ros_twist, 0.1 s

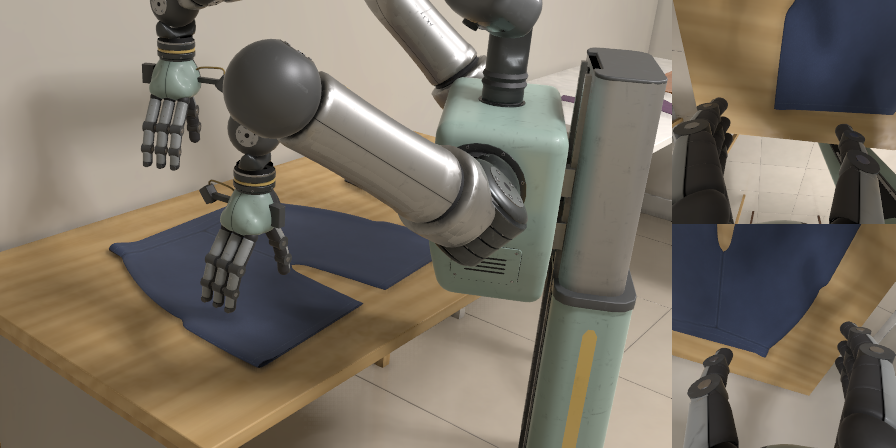R 567 -23 266, 0 0 -100, 3 100 0, 124, tips 0 -71 146, 23 71 147, 0 71 147, -23 71 147. L 382 167 136, 0 0 -100, -44 -90 0, 125, tips 0 72 146, 23 -71 147, 0 -71 147, -23 -71 147. Base. Camera 68 1277 721, 16 -91 -39, -98 -19 6

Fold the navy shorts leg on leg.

right_twist: {linear: {x: 0.053, y: -0.040, z: -0.080}, angular: {x: 0.00, y: -0.04, z: -0.18}}
right_gripper: {position: 0.125}
right_thumb: {thumb_x: 0.000, thumb_y: -0.007, thumb_z: -0.013}
right_index: {index_x: 0.000, index_y: -0.006, index_z: -0.010}
right_middle: {middle_x: 0.000, middle_y: -0.006, middle_z: -0.010}
right_ring: {ring_x: 0.000, ring_y: -0.006, ring_z: -0.010}
left_twist: {linear: {x: 0.001, y: 0.000, z: -0.030}, angular: {x: 0.00, y: 0.00, z: 0.00}}
left_gripper: {position: 0.126}
left_thumb: {thumb_x: 0.000, thumb_y: 0.006, thumb_z: -0.013}
left_index: {index_x: 0.000, index_y: 0.000, index_z: 0.000}
left_middle: {middle_x: 0.000, middle_y: 0.000, middle_z: 0.000}
left_ring: {ring_x: 0.000, ring_y: 0.000, ring_z: 0.000}
cmd_vel: {linear: {x: 0.000, y: 0.000}, angular: {z: 0.00}}
